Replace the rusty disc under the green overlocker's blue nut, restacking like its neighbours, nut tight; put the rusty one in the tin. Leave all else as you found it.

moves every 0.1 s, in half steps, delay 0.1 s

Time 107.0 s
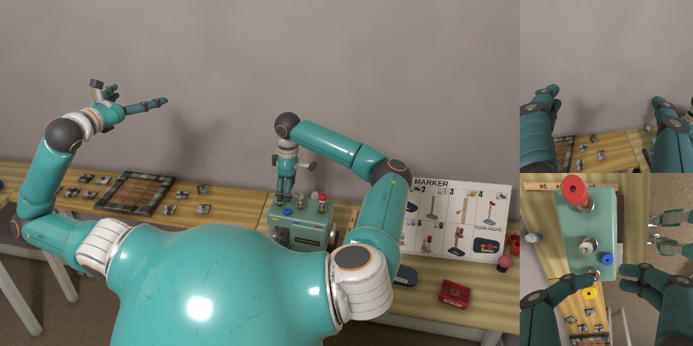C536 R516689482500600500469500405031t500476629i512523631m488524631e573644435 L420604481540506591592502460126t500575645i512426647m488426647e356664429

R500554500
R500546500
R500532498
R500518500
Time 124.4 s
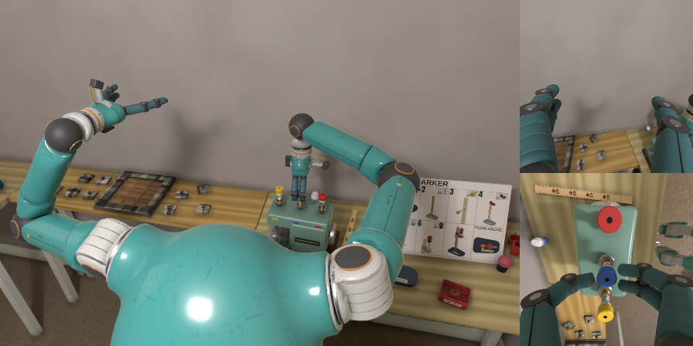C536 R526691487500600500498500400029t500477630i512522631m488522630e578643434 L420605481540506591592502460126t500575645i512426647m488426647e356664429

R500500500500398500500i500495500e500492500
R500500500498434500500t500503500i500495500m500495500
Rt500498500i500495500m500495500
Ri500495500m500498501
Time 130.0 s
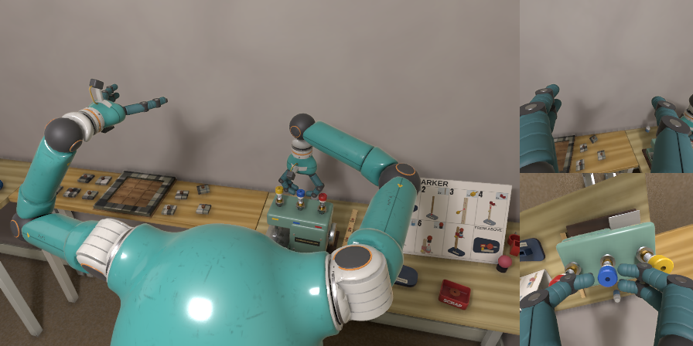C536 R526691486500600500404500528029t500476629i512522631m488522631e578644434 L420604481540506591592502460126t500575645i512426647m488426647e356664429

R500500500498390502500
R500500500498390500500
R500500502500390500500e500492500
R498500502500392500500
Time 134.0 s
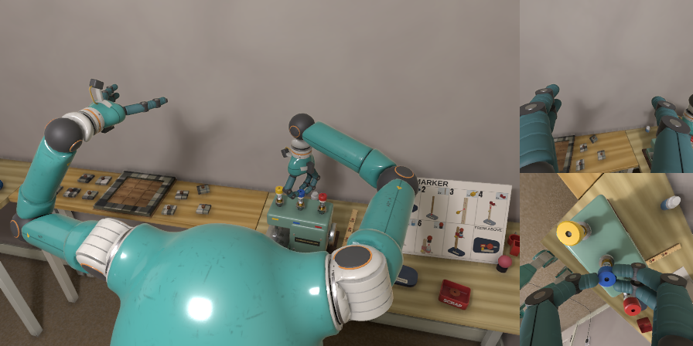C536 R526691486500600501589500546017t500482629i512516631m488516631e577647434 L420605481540506591592502460126t500575645i512426647m488426647e356664429

R500500500500614500500t500506497i500494497m500493496
R500500500502614500500t500502499i500498499m500498499
R500500500502606500500t500499500i500501500m500501500
R498500500500568500500t500498500i500502500m500502500
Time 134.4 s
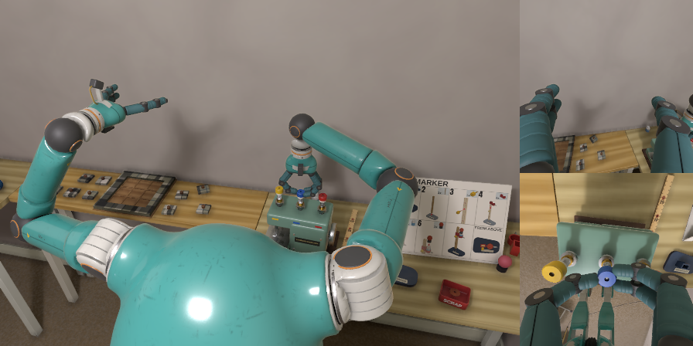C536 R526691487500600501594501465017t500481629i512516631m488516631e577648434 L420605481540506591592502460126t500575645i512426647m488426647e356664429

Rt500497500i500504500m500504500e492520502
R500500500500490500500t500496500i500505500m500505500
R500502500500462500500
R500498500500430500500i500503500
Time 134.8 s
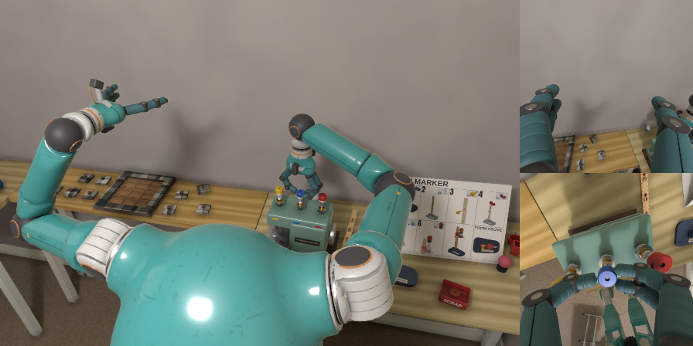C536 R526691487500600501591501458026t500477629i512520631m488521631e576650434 L420604481540506591592502460126t500575645i512426647m488426647e356664429

R500500500498404500500e504476501
R500500500498394500500
R502500500500392500500
R502500498500390502500e506490499
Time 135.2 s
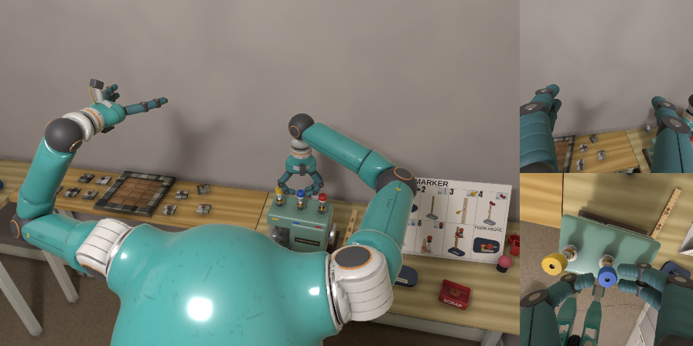C536 R526691486500600500598500521028t500477629i512522631m488522631e577647434 L420605481540506591592502460126t500575645i512426647m488426647e356664429

R502498498500390502500
R500498500498390500500
R500500500498390500500
R500500500500390500500
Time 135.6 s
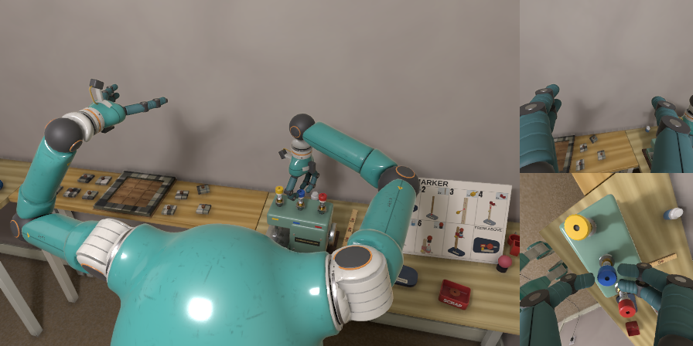C536 R526691486500600500551500586028t500477629i512522631m488522631e577646434 L420604481540506591592502460126t500575645i512426647m488426647e356664429

R502500500500390500500
R502500500498390500500
R500500500498392500500e502490500
R500500500500392500500
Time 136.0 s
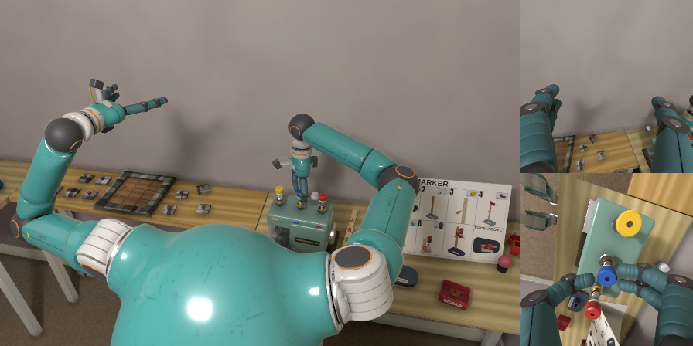C536 R526691486500600500464500593028t500477629i512522631m488522631e578645434 L420605481540506591592502460126t500575645i512426647m488426647e356664429

R502500502500390500500
R500500502498390502500
R500500500498390500500
R500500500498390500500
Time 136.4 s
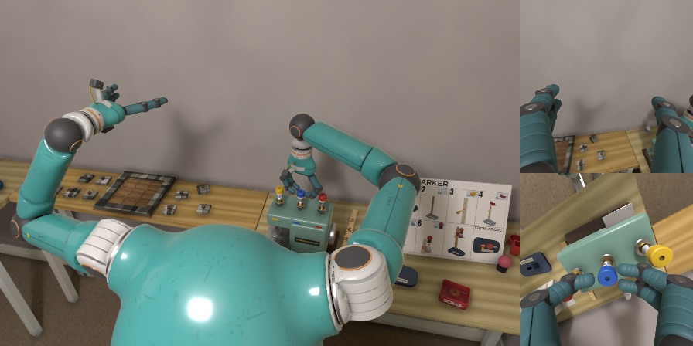C536 R526691486500600500407500537028t500477629i512522631m488522631e578644434 L420604481540506591592502460126t500575645i512426647m488426647e356664429

R500500500498390500500e500492500
R498500502500390502500
R500500502500390502500
R500502500498392500500
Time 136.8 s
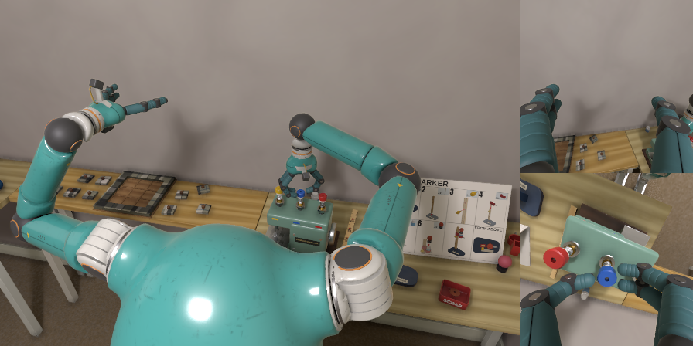C536 R526691487499600500409500458028t500477629i512522631m488522631e578644433 L420604481540506591592502460126t500575645i512426647m488426647e356664429

R500500500500392500500
R498500500500390500500
R500500500500390500500e498492500
R500500500498390500500
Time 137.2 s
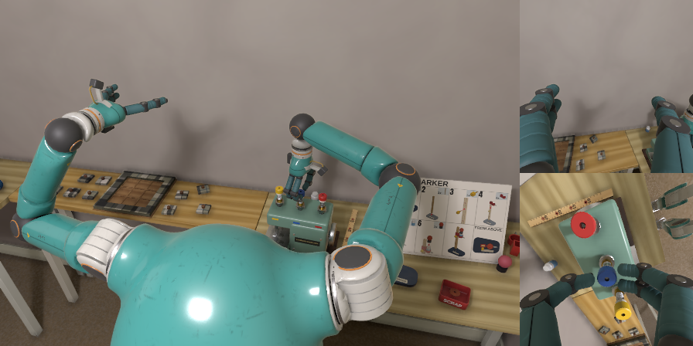C536 R526691487500600500458500409028t500477629i512522631m488522631e578643434 L420604481540506591592502460126t500575645i512426647m488426647e356664429

R500498500500390500500t500506501i500495500m500495500
R498502500500390500500
R498500500500398500500t500506500i500494499m500495499
R500500500498436500500t500499500i500494500m500495500
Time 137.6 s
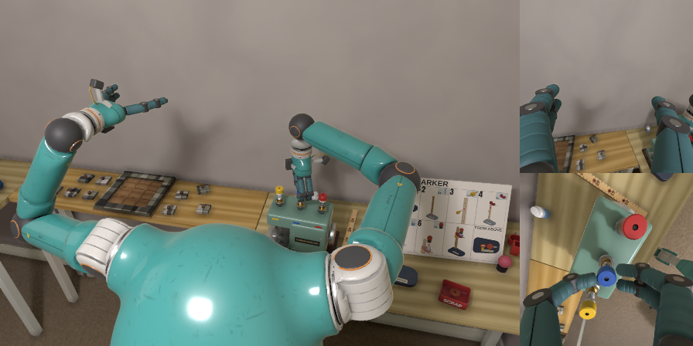C536 R526691487500600501537501407020t500481630i512518631m488518631e578643434 L420605481540506591592502460126t500575645i512426647m488426647e356664429

Rt500498499i500495500m500495500
R500500500500496500500t500501498i500499499m500499499
Rt500506496i500497497m500497497
Rt500510495i500494496m500495496
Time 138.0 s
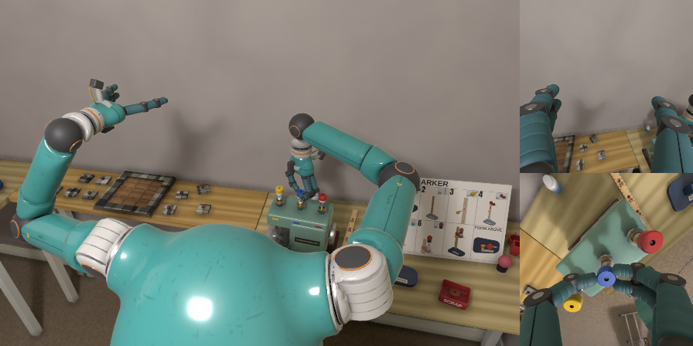C536 R526691487500600500554500416018t500481629i512516631m488516630e577643434 L420604481540506591592502460126t500575645i512426647m488426647e356664429

R500500500500508500500t500511494i500491495m500492495
R500498500500544500500t500516491i500486492m500486493e502494500
R500498500502582500500t500517490i500485491m500485492
R500498500502600500500t500518490i500483491m500484492
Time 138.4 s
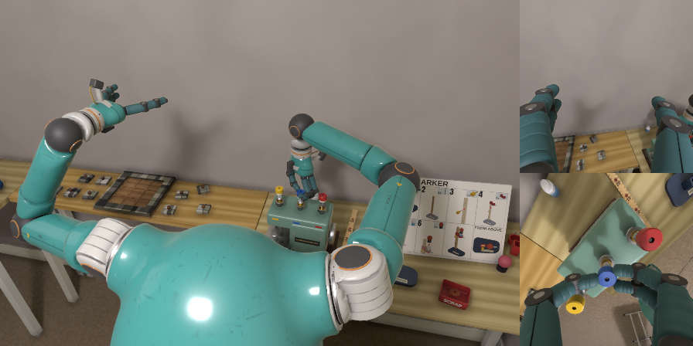C536 R526691487500600500526500403017t500482628i512516631m488516630e578642434 L420605481540506591592502460126t500575645i512426647m488426647e356664429

R500500500500604500500m500483491
R500500500500604500500t500518489i500483490
R502500500502604500500e502498500
R502500500502604500500
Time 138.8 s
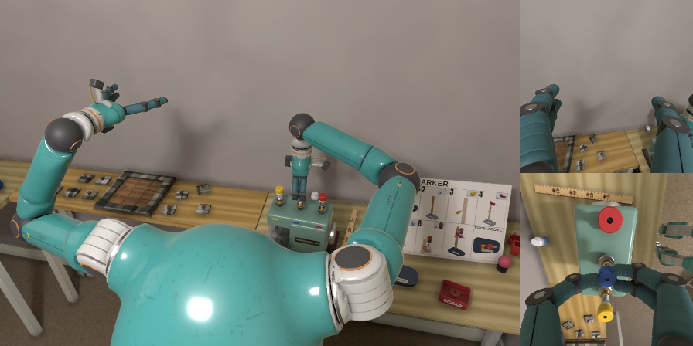C536 R526691487500600500460500408017t500482629i512516631m488516631e578643434 L420604481540506591592502460126t500575645i512426647m488426647e356664429

R502500500500604498500
R500500500500604498500
R500500500502604500500e502498500
R500500500502604500500
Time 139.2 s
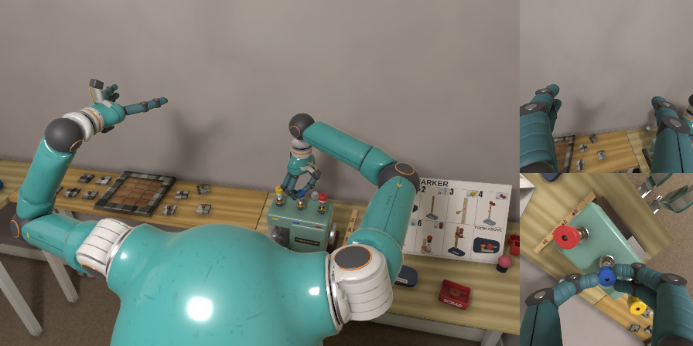C536 R526691486500600500407500462017t500482629i512516631m488516631e578644434 L420604481540506591592502460126t500575645i512426647m488426647e356664429

R502500500500604500500
R500500498500604500500
R500500498502604498500
R500500498500602498500e498498500
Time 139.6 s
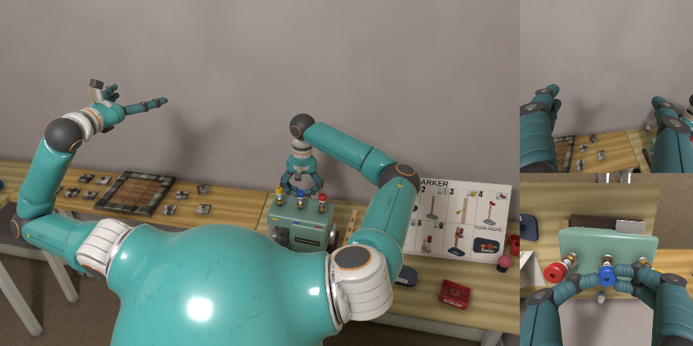C536 R526691486500600500407499537017t500482629i512516631m488516631e578645434 L420604481540506591592502460126t500575645i512426647m488426647e356664429

R500500498500604500500
R500500498502604500500
R500500500502604500500
R500500500500604498500e498500500
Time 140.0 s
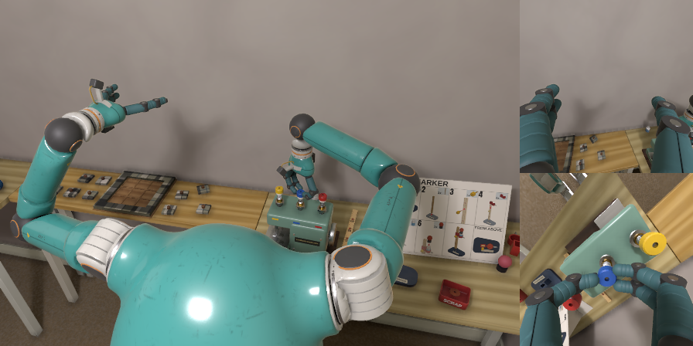C536 R526691486499600501468499595017t500482629i512516631m488516631e578645433 L420605481540506591592502460126t500575645i512426647m488426647e356664429

R500500500500604498500t500516491m500484491
R500500500500604500500t500513493i500486492m500486492
R500500500502604500500t500515491i500485490m500485491
R500500500502606500500t500517490i500483489m500484490e500500500
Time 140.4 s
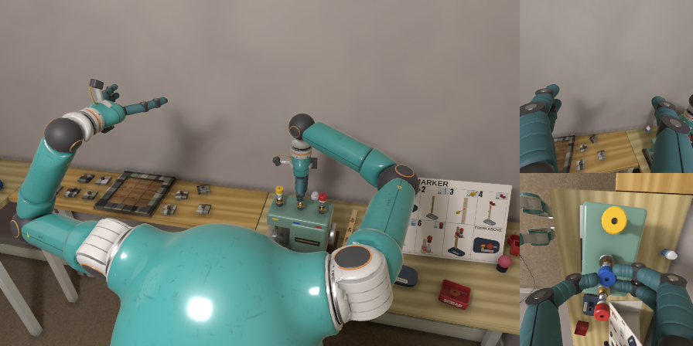C536 R526691486500600500543500590017t500482629i512516631m488516631e577646434 L420605481540506591592502460126t500575645i512426647m488426647e356664429

R500500500500606500500t500518490m500483490
R500500500500604500500
R500500500500598498500i500483489m500482489
R501500496500562498500t500518489i500485490
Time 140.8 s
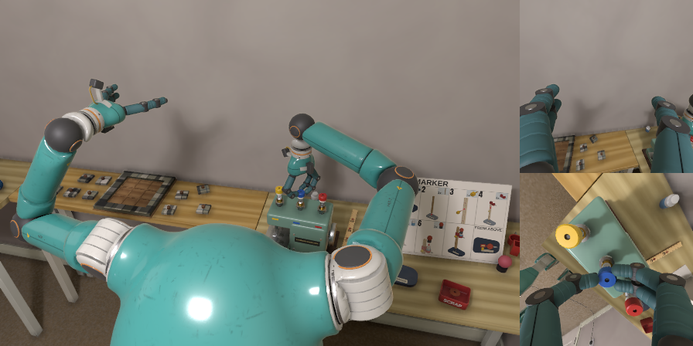C536 R526691487499600501589500545016t500483629i512513631m488518631e577647434 L420605481540506591592501460126t500575645i512426647m488426647e356664429

R503500493500526500500
hold
hold
R502500491500502500500t500514493i500491494m500484492
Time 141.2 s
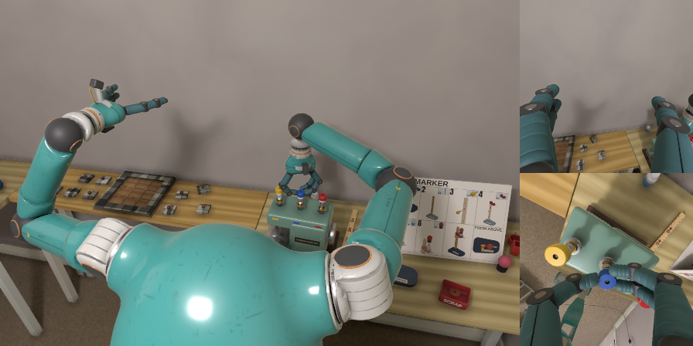C536 R526691487500600500596500527015t500483629i512511630m488518631e577647434 L420605481540506591592501460126t500575645i512426647m488426647e356664429

R502500491500504500500t500505498i500497498m500494498
R502500491500500500500t500499500i500501500m500501500
R502496491t500498500i500503500m500502500
R502480491t500496500i500504500m500504500
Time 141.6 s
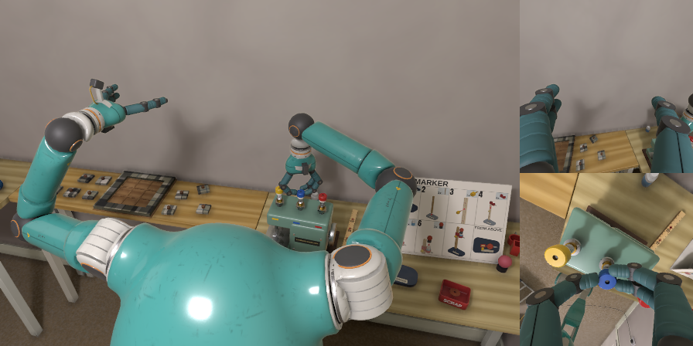C536 R526691487499600501597500526016t500482630i512512630m488519631e577647434 L420605481540506591592501460126t500575645i512426647m488426647e356664429

R502460489500498500500t500495500i500505500m500504500e506472499
R495444479506498501500t500489500i500516499m500511500e519450492
R487440462513498503500t500485504i500523506m500518508e531450483
R480452437522500505500t500485508i500520508m500515507e547470471
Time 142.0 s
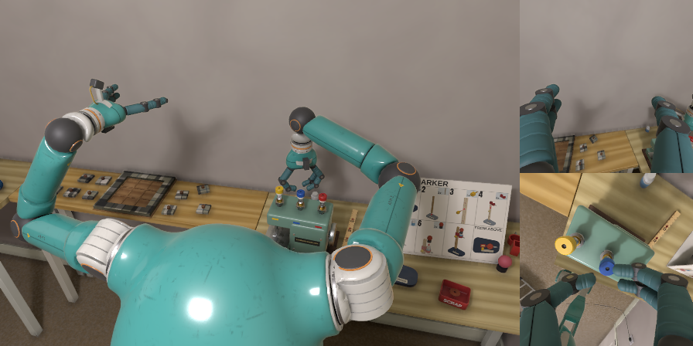C536 R525683484499600503596500526033t500474630i512522631m488526632e580639432 L420604481540506591592502460126t500575645i512426647m488426647e356664429

R475468417528500506500
R475478413528500506500
R477480423524500507500t500498501
R481486441518500506500
